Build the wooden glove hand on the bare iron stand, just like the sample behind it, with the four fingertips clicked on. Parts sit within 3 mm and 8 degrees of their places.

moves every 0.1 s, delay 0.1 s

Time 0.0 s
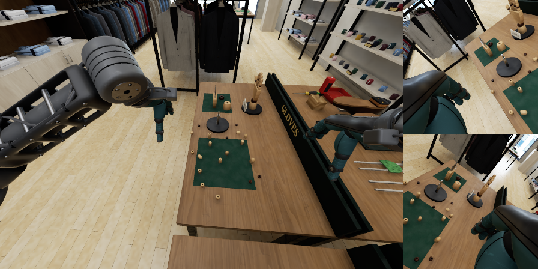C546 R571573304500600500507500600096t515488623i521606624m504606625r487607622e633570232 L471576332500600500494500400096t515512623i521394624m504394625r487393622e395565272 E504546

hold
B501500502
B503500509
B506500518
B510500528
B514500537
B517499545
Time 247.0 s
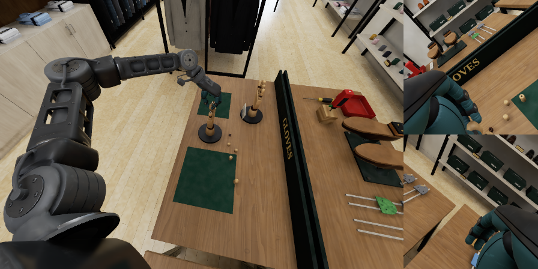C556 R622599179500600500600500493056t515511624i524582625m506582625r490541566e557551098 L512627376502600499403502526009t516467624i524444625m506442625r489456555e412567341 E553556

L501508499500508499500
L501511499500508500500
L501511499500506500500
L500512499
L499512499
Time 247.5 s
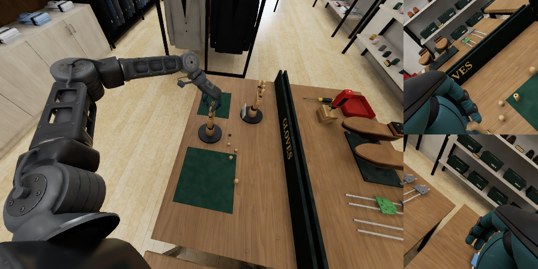C556 R622599179500600500600500493056t515511624i524582625m506582625r490541566e557551098 L512631375503600499407503535009t516467624i524444625m506442625r489456555e415568342 E553556

L500507500
hold
hold
hold
L499505499t502479492i497510497m499511495
L499507498t502477491i497511496m499511494
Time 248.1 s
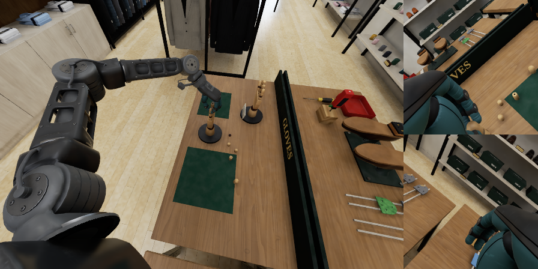C556 R622599179500600500600500493056t515511624i524582625m506582625r490541566e557551098 L512633375503600499407503536008t516467624i524444625m506443625r489456555e415568342 E553556

L499508498
L499509498500500500500m500511494
hold
L499508498
hold
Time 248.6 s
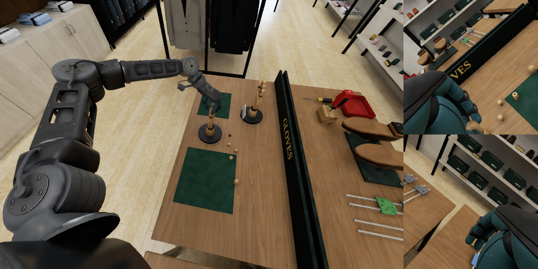C556 R622599179500600501600500493056t515511624i524582625m506582625r490541566e557551098 L512634375503600499407503535008t516466624i524444625m507443624r489456555e415568342 E553556

hold
L498509499
L498510499
L498511499
L499511499
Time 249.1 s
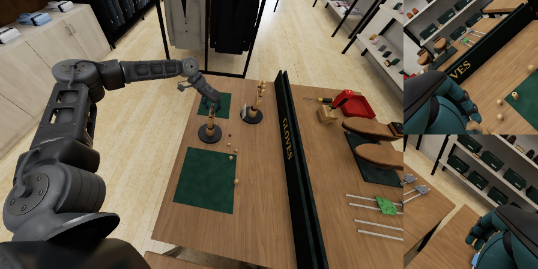C556 R622599179500600501600500493056t515511624i524582625m506582625r490541566e557551098 L512635375503600499407503536008t516466624i524444625m507442625r489456555e415569342 E553556

hold
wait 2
L499505499
L499500500
L500497501
L500495501
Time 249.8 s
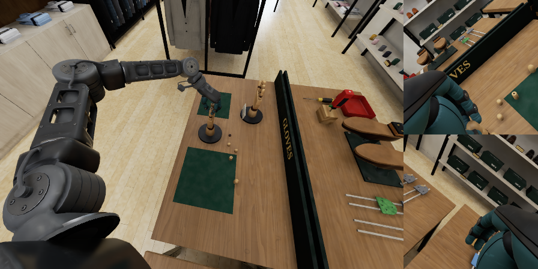C556 R622599179500600500600500493056t515511624i524582625m506582625r490541566e557551098 L512635375503600499407503536008t516466624i524444625m507442625r489456555e415569342 E553556

hold
L500496500
hold
hold
hold
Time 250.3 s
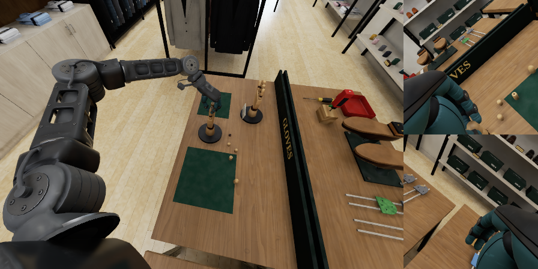C556 R622599179500600500600500493056t515511624i524582625m506582625r490541566e557551098 L512634375503600499407503536008t516466624i524444625m507442625r489456555e415568342 E553556

L500502500t501483494i498508497m499509496
L500504500t500494498i499503499m500503499
Lt500501500i500499500m500499500
Lt500503500i500497500m500497500
Lt500505500i500495500m500495500
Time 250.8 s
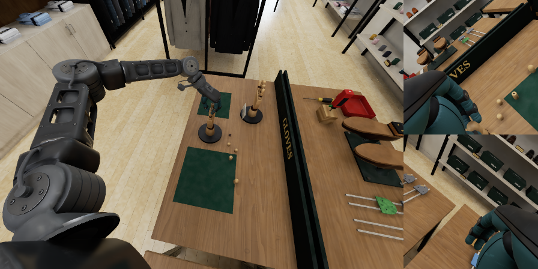C556 R622599179500600500600500493056t515511624i524582625m506582625r490541566e557551098 L512635375503600499407503536011t515468624i525443625m507441625r489456555e415569342 E553556

Lt500508500i501488500m500491500r500502504
Li499491500r500501505
Lt500502500m500496500r501501505
Li499499500r501501505
L500493500r500501505
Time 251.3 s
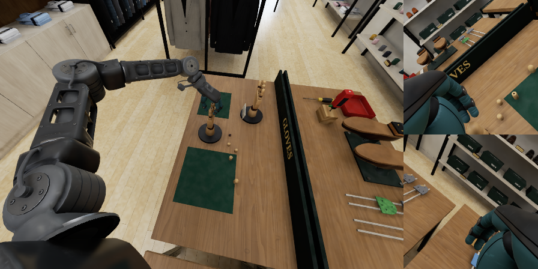C556 R622599179500600500600500493056t515511624i524582625m506582625r490541566e557551098 L512634375503600499407503536028t515475624i524432625m507432625r490458561e415569342 E553556

L500483498500499500500r500501504
L503485485500495500500r500501503
L506497467500491500500
L512513456500486501500
L518522456500483501500
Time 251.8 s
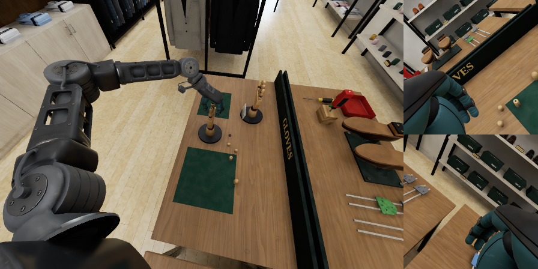C556 R622599179500600500600500493056t515511624i524582625m506582625r490541566e557551098 L513631367503600500404503527027t515474624i524432625m507432625r490460566e411568340 E553556

L524528463500482500500e507500502
Re500501500 L528531470499481500500e518497507
L531532478499481500500
L533532485500481500500
L534533491500481500500
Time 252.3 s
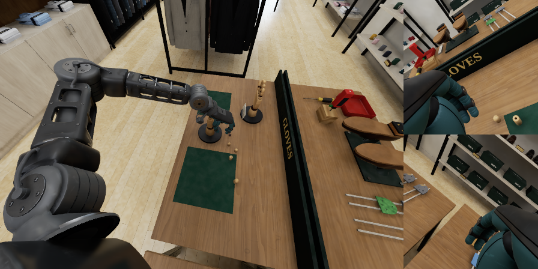C556 R622599179500600500600500493056t515511624i524582625m506582625r490541566e557551098 L527645351501600500400501495027t515474624i524432625m507432625r490460566e416568342 E553556

L535535496500480500500
L536537502500480500500
L536539506500481500500
L531540508500483500500
L524538509500485500500
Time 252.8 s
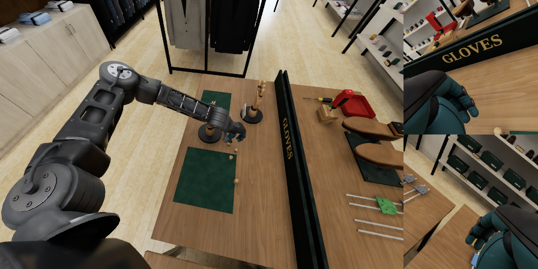C556 R622599179500600500600500493056t515511624i524582625m506582625r490541566e557551098 L544664350500600500407500464027t515474624i524432625m507432625r490460566e439573346 E553556

L515532508500489500500
L507524505500493500500
L502516502
L500511501
L500506500
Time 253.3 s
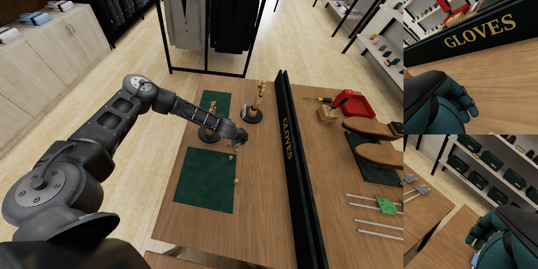C556 R622599179500600500600500493056t515511624i524582625m506582625r490541566e557551098 L550677353500600500413500451027t515474624i524432625m507432625r490460566e450582344 E553556

hold
hold
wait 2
L500510498e505502499
L500520496
L500526495
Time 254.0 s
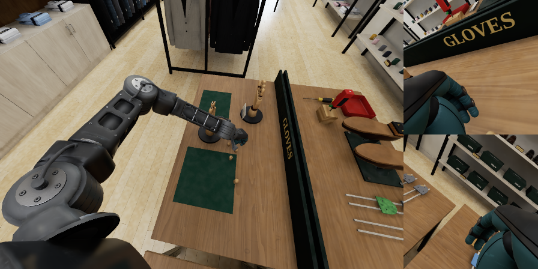C556 R622599179500600500600500493056t515511624i524582625m506582625r490541566e557551098 L550679352500600500413500451027t515474624i524432625m507432625r490460566e451583344 E553556

L500524496t500497501i500505500m500505500
L500519499
L500513500t500496500i500505500m500505500
L500507500t500495500i500505500m500505500
Lt500495500i500505500m500505500
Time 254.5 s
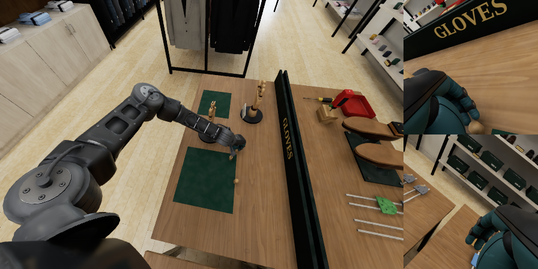C556 R622599179500600500600500493056t515511624i524582625m506582625r490541566e557551098 L550690351500600500413500451020t515471625i524437625m507437625r490460566e454589342 E553556

Lt499495500i500506500m500505500
Lt499497500i500506500m500505500
Lt500496499i499502499m499502499
Lt501488496i499504498m499504497r500500498
Lt502481493i498506497m499507496r500500497
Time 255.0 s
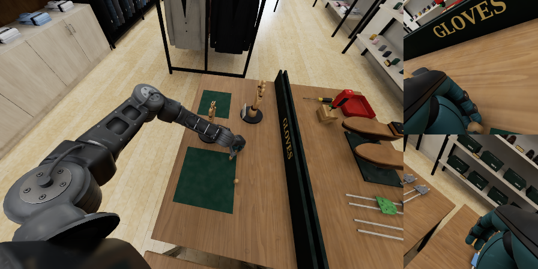C556 R622599179500600500600500493056t515511624i524582625m506582625r490541566e557551098 L550691351500600500413500451011t515469625i524443626m507442626r490460566e454590342 E553556

Lt502480493i498508497m500508496
Li498510496m500509496r500500497
Lt502483494r500500497
L500498500
L500490501r500500497
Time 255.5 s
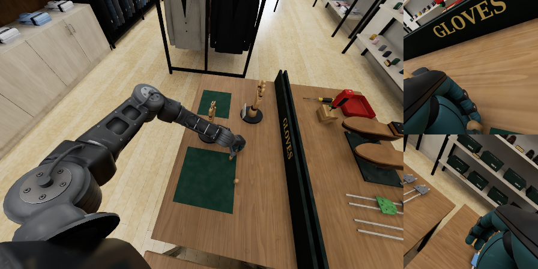C556 R622599179500600500600500493056t515511624i524582625m506582625r490541566e557551098 L550691351500600500413500451009t515466624i524442625m507442625r490460562e454590342 E553556

L499479502500502500500
L495467506500505500500e488475507
L491458511500507500500r500499498
L487453516500510500500
L483452520500512500500
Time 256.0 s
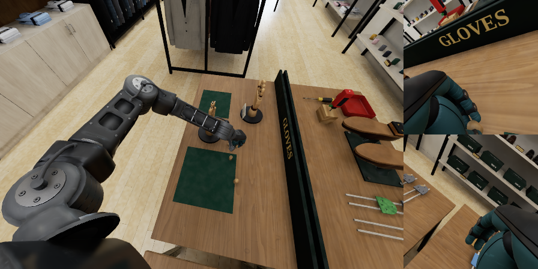C556 R622599179500600501600500493056t515511624i524582625m506582625r490541566e557551098 L548678353500600500410500456009t516466624i524442625m507442625r490459559e449581345 E553556

L480453523500513500500t501482494r500499498
L479454524500513500500
L478455525500514500500
L477456526500515500500
L476457527499515500500
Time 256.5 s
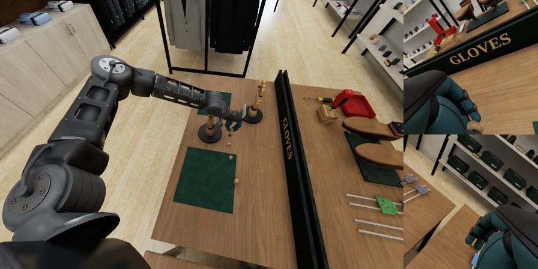C556 R622599179500600501600500493056t515511624i524582625m506582625r490541566e557551098 L538655365501600500403501477009t515466624i524442625m507442625r490458556e434568346 E553556

L476457528499515500500
L476458528500514500500
L476460529500514500500
L475462529500512500500
L475464529500511500500
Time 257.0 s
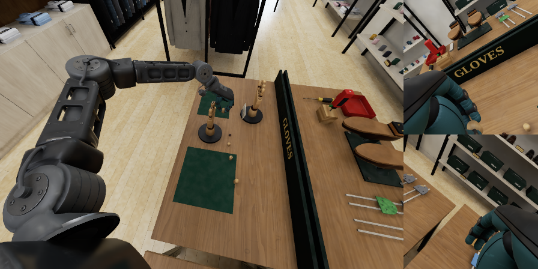C556 R622599179500600501600500493056t515511624i524582625m506582625r490541566e557551098 L526633379501600500400501502009t515466624i524442625m507442625r490458556e423567344 E553556

L477473526500508500500
L481483522500506500500
L489497513500504500500
L496506505
L500510501
